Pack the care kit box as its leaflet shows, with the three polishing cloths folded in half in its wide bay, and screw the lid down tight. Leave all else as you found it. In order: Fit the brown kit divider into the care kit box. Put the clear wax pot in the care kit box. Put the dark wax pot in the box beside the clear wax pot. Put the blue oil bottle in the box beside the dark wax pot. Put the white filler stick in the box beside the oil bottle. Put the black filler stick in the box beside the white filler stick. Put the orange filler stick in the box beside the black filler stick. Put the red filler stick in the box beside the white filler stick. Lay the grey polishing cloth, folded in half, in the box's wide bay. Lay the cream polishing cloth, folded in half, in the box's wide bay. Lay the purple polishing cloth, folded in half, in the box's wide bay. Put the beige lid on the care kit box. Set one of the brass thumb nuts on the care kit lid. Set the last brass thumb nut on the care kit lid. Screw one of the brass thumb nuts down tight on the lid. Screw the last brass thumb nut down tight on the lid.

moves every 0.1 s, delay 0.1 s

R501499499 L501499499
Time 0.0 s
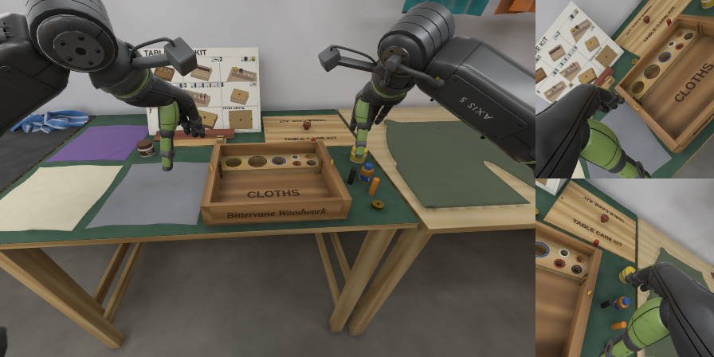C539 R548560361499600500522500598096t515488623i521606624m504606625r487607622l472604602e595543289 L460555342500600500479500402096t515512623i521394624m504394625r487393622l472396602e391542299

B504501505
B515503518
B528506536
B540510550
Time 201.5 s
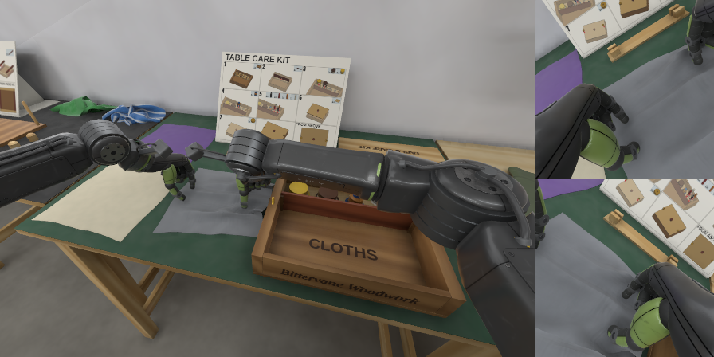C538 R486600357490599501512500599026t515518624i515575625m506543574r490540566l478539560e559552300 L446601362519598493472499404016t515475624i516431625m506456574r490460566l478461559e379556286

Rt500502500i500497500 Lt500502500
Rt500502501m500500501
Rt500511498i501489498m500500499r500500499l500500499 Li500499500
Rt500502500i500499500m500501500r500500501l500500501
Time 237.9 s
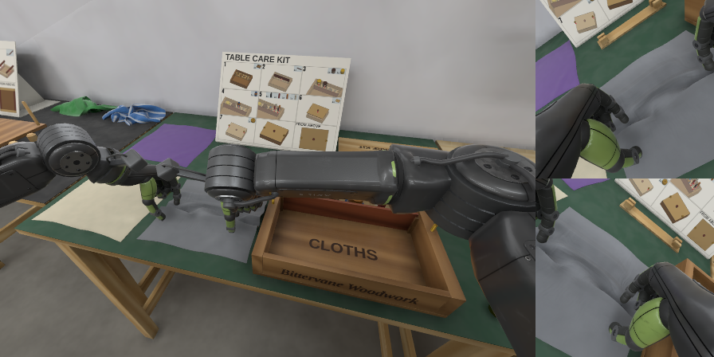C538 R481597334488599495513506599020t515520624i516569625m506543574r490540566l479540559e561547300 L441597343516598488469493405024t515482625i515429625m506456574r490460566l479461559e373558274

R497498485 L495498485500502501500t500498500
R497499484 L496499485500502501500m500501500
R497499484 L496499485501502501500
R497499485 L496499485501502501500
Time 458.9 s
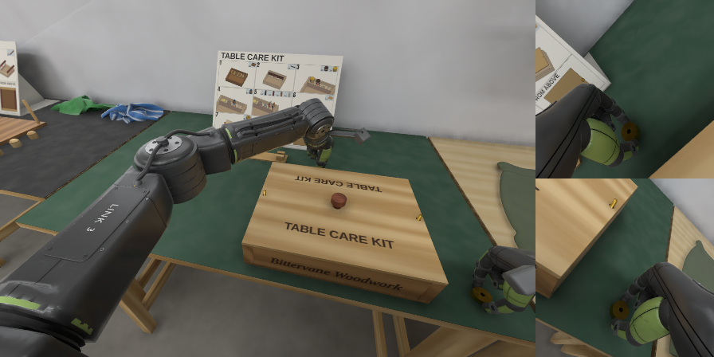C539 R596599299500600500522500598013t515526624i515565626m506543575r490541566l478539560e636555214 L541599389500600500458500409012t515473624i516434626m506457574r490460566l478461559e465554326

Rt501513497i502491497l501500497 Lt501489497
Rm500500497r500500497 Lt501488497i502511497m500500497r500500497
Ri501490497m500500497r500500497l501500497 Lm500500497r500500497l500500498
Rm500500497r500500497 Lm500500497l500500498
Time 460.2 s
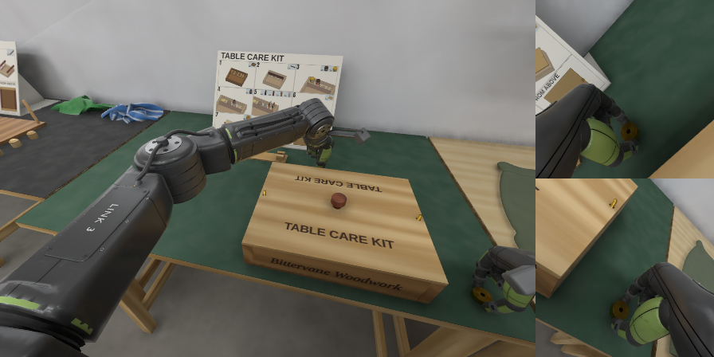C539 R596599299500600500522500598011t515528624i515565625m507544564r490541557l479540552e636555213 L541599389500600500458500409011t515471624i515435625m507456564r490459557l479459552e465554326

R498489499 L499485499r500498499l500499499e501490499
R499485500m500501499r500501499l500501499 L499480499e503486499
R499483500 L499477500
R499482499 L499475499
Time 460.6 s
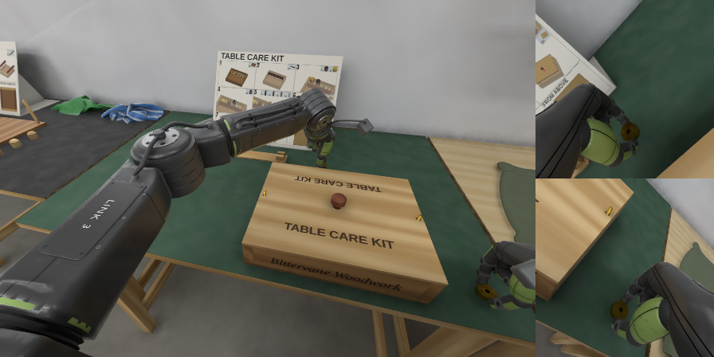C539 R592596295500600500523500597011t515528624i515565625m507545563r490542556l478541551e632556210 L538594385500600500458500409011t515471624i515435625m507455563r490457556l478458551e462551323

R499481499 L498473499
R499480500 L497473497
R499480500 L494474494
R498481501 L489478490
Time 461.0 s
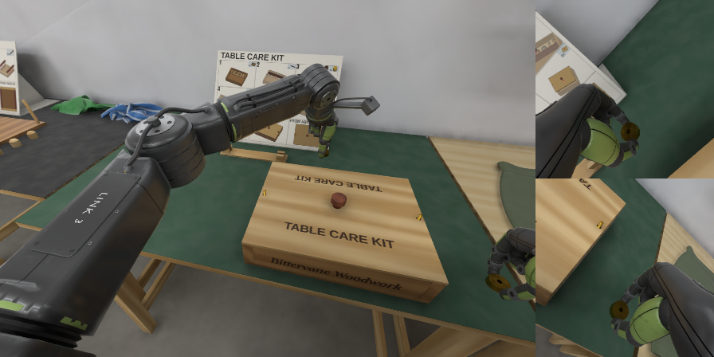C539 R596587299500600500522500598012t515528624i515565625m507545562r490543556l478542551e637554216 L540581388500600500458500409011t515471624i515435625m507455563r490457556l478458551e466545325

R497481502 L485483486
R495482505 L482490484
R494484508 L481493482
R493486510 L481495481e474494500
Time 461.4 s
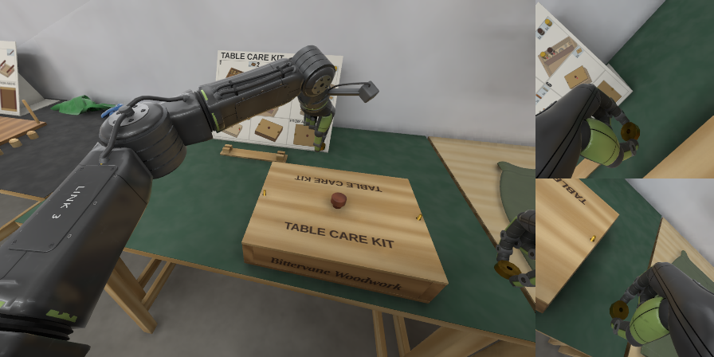C539 R595579300500600500522500598012t515528624i515565625m507545562r490543556l478542551e637552220 L535574382500600500458500409011t515471624i515435625m507455563r490457556l478458551e458541326

R492489512 L482495481500500500500
R490492513e499493520 L481496481
R490493514e498492520 L481496481
R490494514501501500500 L481495481
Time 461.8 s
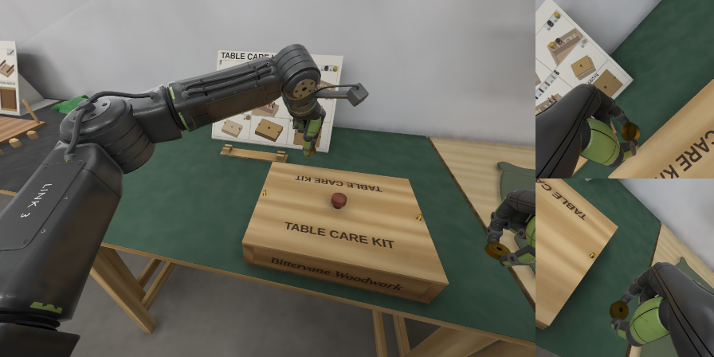C539 R591575305500600500522500598012t515528624i515565625m507545562r490543556l478542551e637550229 L527573374500600500458500409011t515471624i515435625m507455563r490457556l478458551e446539326

R490495514 L481496481
R489495514 L481496481
R489495515 L481496482
R490495515 L481495481
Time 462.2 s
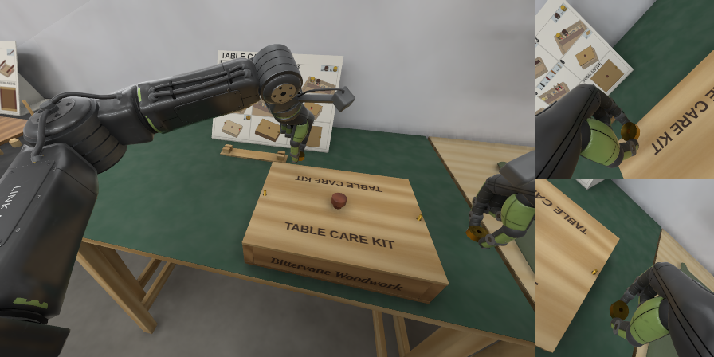C539 R587573312500600500523500597012t515528624i515565625m507545562r490543556l478542551e636548238 L519572366500600500458501409011t515471624i515435625m507455563r490457556l478458551e436539324

R490494514 L481496481
R490494514 L481496481
R489495514 L481496481500500500500
R490496513 L482496482
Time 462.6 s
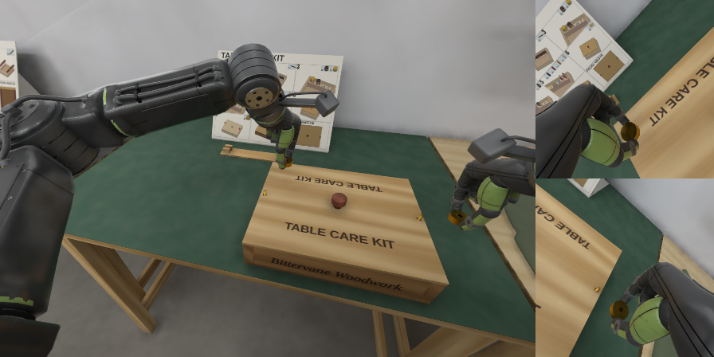C539 R583571319500600500523500597012t515528624i515565625m507545562r490543556l478542551e633546247 L511570358500600500458500409011t515471624i515435625m507455563r490457556l478458551e427539322

R491497513 L483497483e481496492
R492498512 L485499485e484497493
R493500510 L486500487
R494501507 L489501489
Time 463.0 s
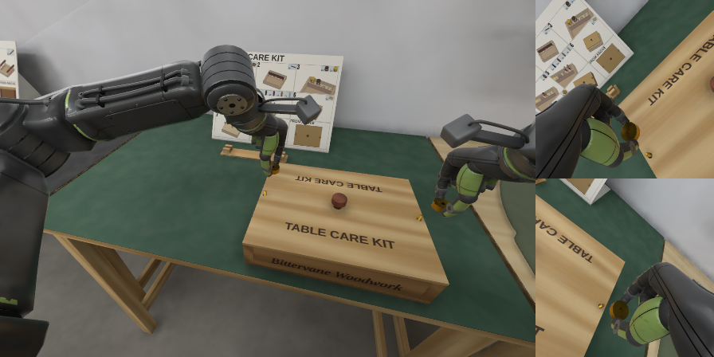C539 R580570325500600500523500597012t515528624i515565625m507545562r490543556l478542551e631545254 L504570350500600501459501409011t515471624i515435625m507455563r490457556l478458551e419538319

R495500506 L491501491
R496499504 L494501493
R497499503 L495500495
hold
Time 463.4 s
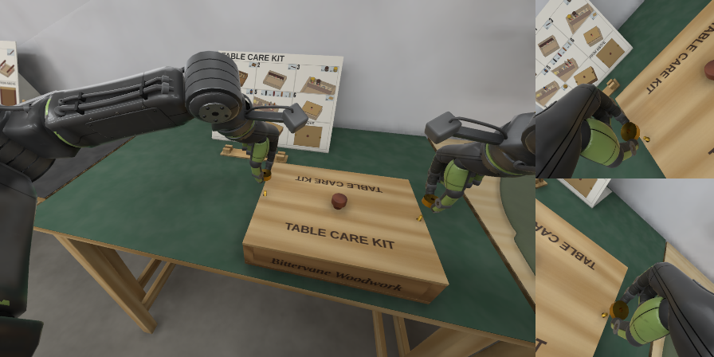C539 R574572324500600500523500597012t515528624i515565625m507545562r490543556l478542551e626546253 L497572344500600501458501409011t515471624i515435625m507455563r490457556l478458551e412540315

hold
hold
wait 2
R500499499 L500500499
hold
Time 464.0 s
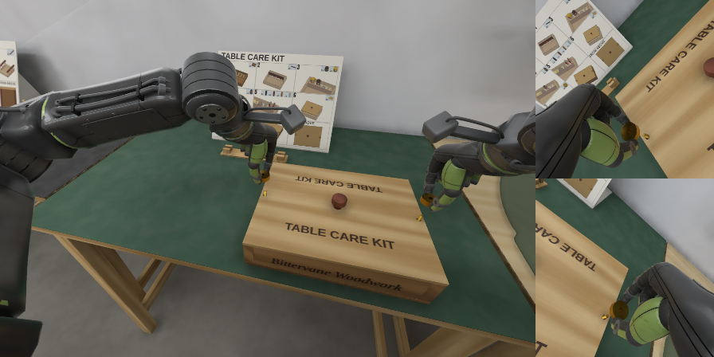C539 R574572325500600500523500597012t515528624i515565625m507545562r490543556l478542551e625546253 L497572343500600500458500409011t515471624i515435625m507455563r490457556l478458551e412540314

hold
L500499499
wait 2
R500500498 L500500499
R500501498 L500501499
R500503499 L500503500
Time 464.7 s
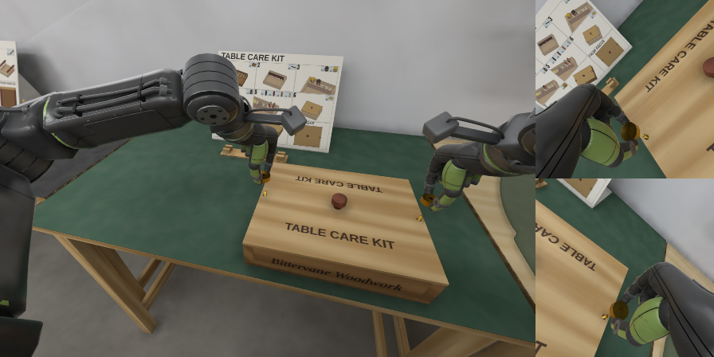C539 R574572325500600500523500597012t515528624i515565625m507545562r490543556l478542551e626546253 L497573343500600500458500409011t515471624i515435625m507455563r490457556l478458551e412541315

R500504499 L500504500
R500504499 L500505500
R500505499 L500505500
R500505499 L500504500
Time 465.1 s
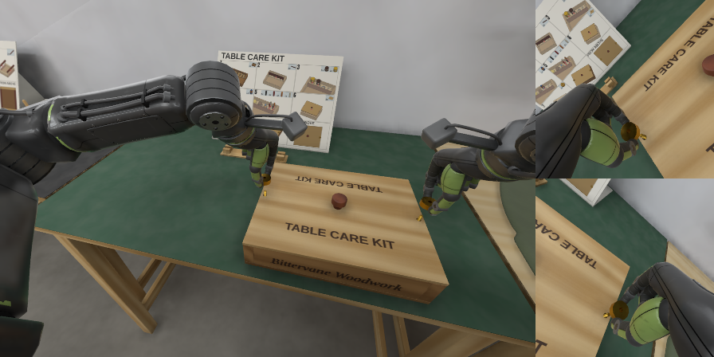C539 R575574324500600500523500597012t515528624i515565625m507545562r490543556l478542551e626547253 L497575343500600500458500409011t515471624i515435625m507455563r490457556l478458551e412542315

R500504499 L500504499
R499504499 L500505499
R499505499 L500505499
R499505499 L500504499
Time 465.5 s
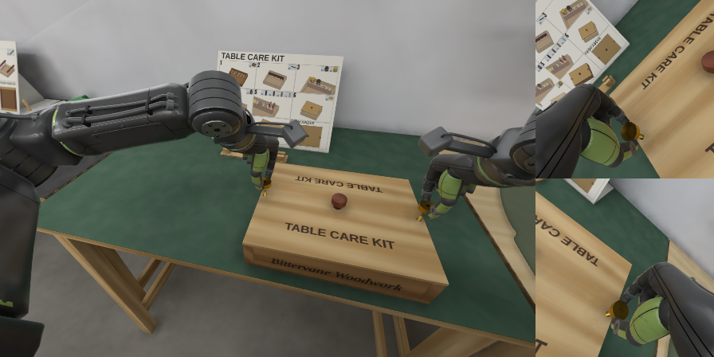C539 R575577324500600500524500597012t515528624i515565625m507545562r490543556l478542551e626548252 L497577343500600500458500409011t515471624i515435625m507455563r490457556l478458551e412543315

R500504499 L500504499
R500502499 L499503499
R499501499 L499502499
Rt502511497r500501500 Lt499489497
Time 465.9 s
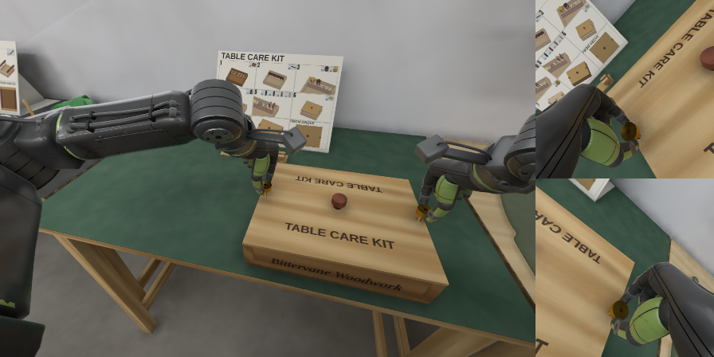C539 R575579324500600500523500597012t515528624i515565625m507545562r490543556l478542551e626549252 L498579343500600500458500409011t515471624i515435625m507455563r490457556l478458551e412544315

hold
hold
hold
hold
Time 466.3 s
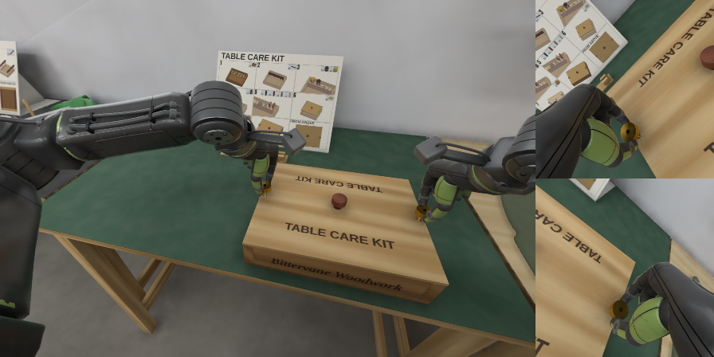C539 R575579324500600500523500597011t516529624i515565625m507545562r490543556l478542551e626549252 L498580343500600500458500409011t514471624i515435625m507455563r490457556l478458551e412544315

R499500500 L499500500
hold
R500500499
R500500499 L499500499
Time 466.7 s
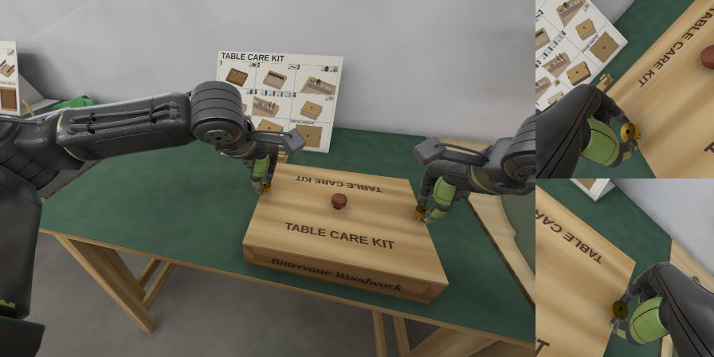C539 R575580325500600500523500597011t516529624i515565625m507545562r490543556l478542551e626549252 L497580344500600500458500409011t513471624i515435625m507455563r490457556l478458551e412544315

Lt502489497
hold
R499500499
hold
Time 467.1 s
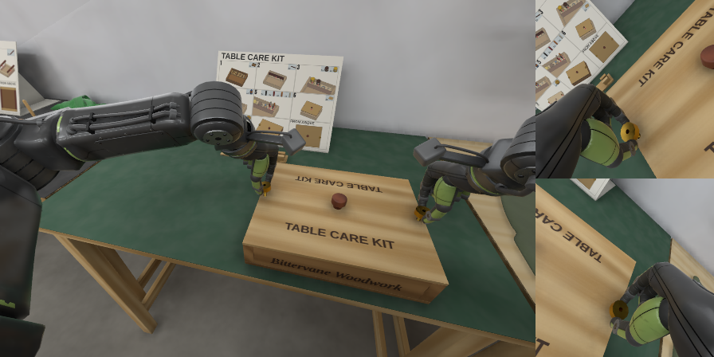C539 R575580325500600500524500597011t516529624i515565625m507545562r490543556l478542551e626549252 L497580344500600500458500409011t514471624i515435625m507455563r490457556l478458551e412544315

L500500499
Rt500510497
hold
hold
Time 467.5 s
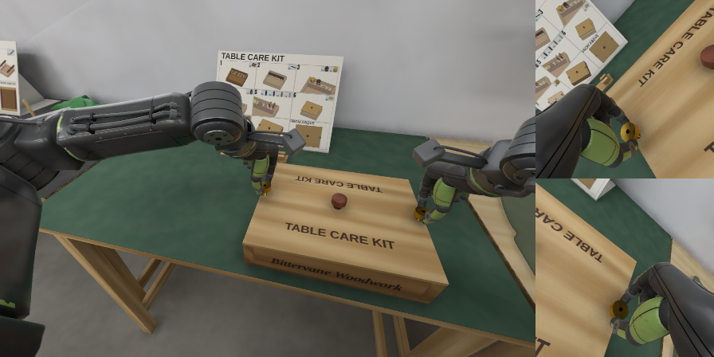C539 R575580325500600500523500597011t516529624i515565625m507545562r490543556l478542551e627549252 L497580344500600500458500409011t514471624i515435625m507455563r490457556l478458551e412544315

R500499500
R500500500 L499500499
hold
R499500500
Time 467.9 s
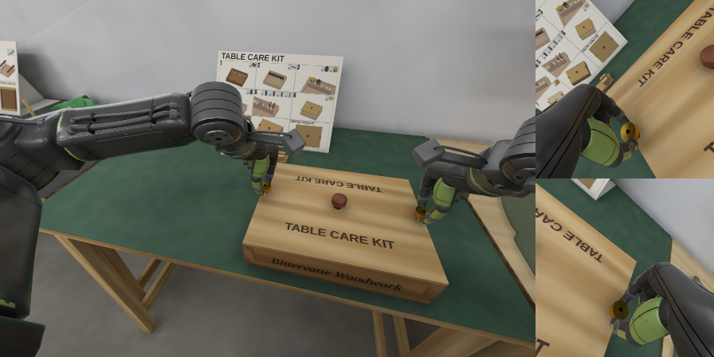C539 R575581325500600500524500597012t516528624i515564625m507545562r490543556l478542551e627550252 L497580343500600500458500409011t514471624i515435625m507455563r490457556l478458551e412544315

R499500500 L499499499
hold
L499500499
R500500499
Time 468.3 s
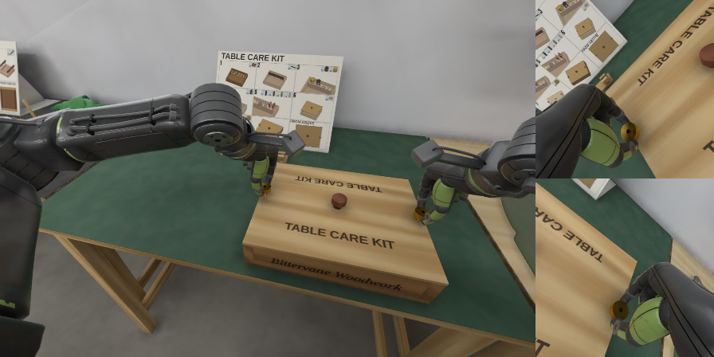C539 R575581325500600500524500597012t516528624i515564625m507545562r490543556l478542551e626550252 L497580343500600500458500409011t515471624i515435625m507455563r490457556l478458551e411545315

L499500499
hold
L500500499
L500500499
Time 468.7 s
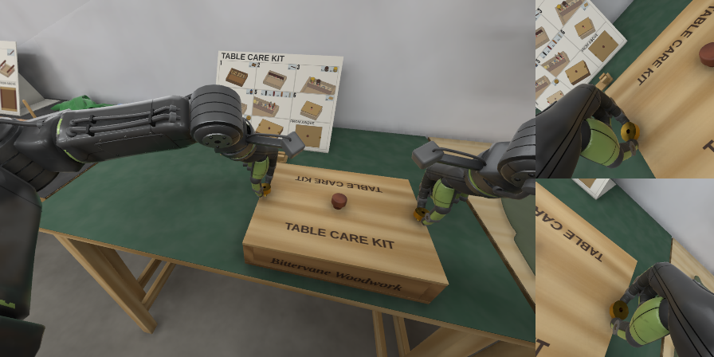C539 R575581325500600500523500597012t516528624i515564625m507545562r490543556l478542551e627550252 L497581343500600500458500409011t515471624i515435625m507455563r490457556l478458551e411545315

L499500499
R499500499 L499500499
hold
Rt499511498
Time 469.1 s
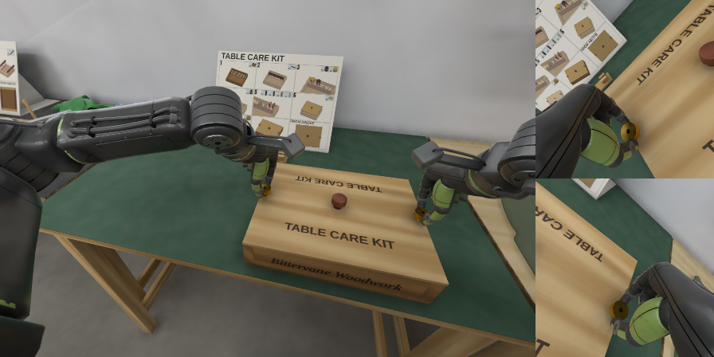C539 R575581325500600500524500597012t516528624i515564625m507545562r490543556l478542551e627550252 L497581343500600500458500409011t515471624i515435625m507455563r490457556l478458551e411545315

hold
hold
L499500499
R500499500
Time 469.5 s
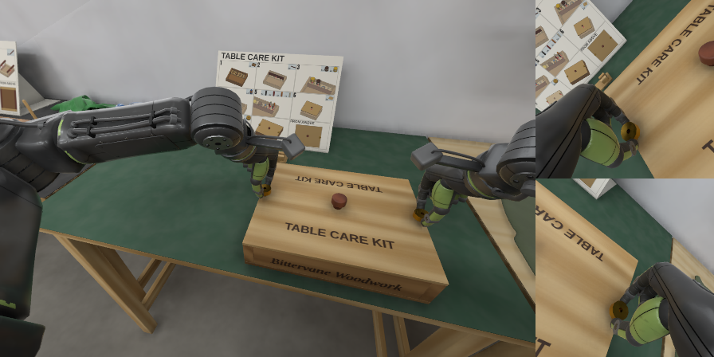C539 R574582325500600500523500597012t515528624i515564625m507545562r490543556l478542551e627550252 L497581343500600500458500409011t515471624i515435625m507455563r490457556l478458551e411545315

R500500500 L500500500
L500500500
R500500499
R500501500 L499501499
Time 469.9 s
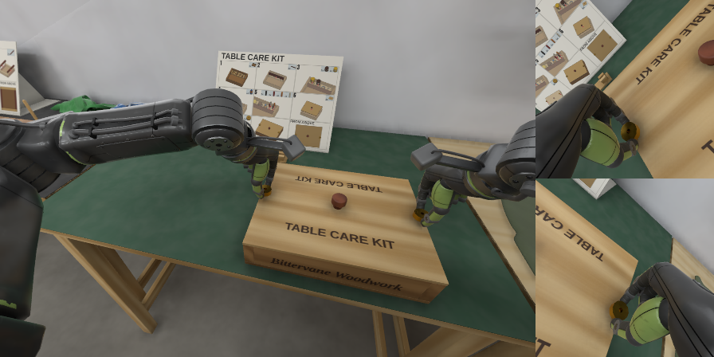C539 R575582325500600500524500597012t515528624i515564625m507545562r490543556l478542551e627550252 L497582343500600500458500409011t515471624i515435625m507455563r490457556l478458551e412545315

hold
R500500499
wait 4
L499500500
hold
hold
Rt501504499i501496499m500500501r500500501l500500501
Rt500496500i500504500m500500502r500499502
Rt498495500i502505500m500500503l500499502
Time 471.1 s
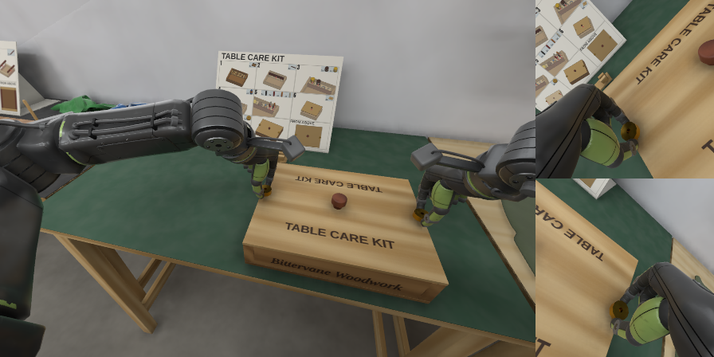C539 R575582325500600500524500597012t515528624i515564625m507545562r490543556l478542551e627550252 L497582343500600500458500409011t515471624i515435625m507455563r490457556l478458551e411546316

Rt492497500i506503500r500499502l501499502
R499498500500499500500t487502500i512498500m500500502r500500502l501499502
Rt485507500i514493500m500499502r500500502
R499498500500500500500t490508500i510492500r500500502l500500501
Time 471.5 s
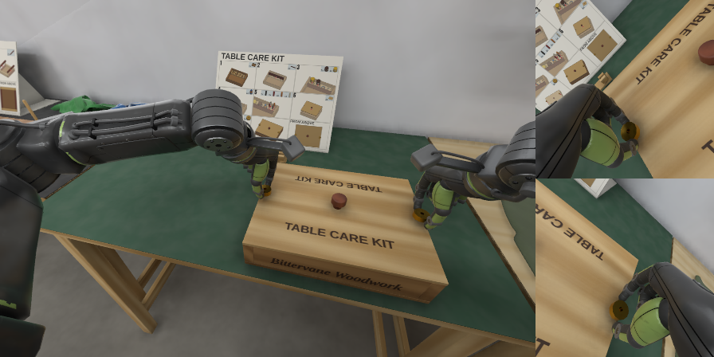C539 R575582325500600500523500597017t508524624i522568625m507545565r490542559l478541553e627550252 L497582343500600500458500409011t515471624i515435625m507455563r490457556l478458551e411546315

R499499499t498509500i503492499m500500502l500500501
Rt505510499i496490498
Rt508511499i494490497r500500501
Rt508505500i494492498m500500501
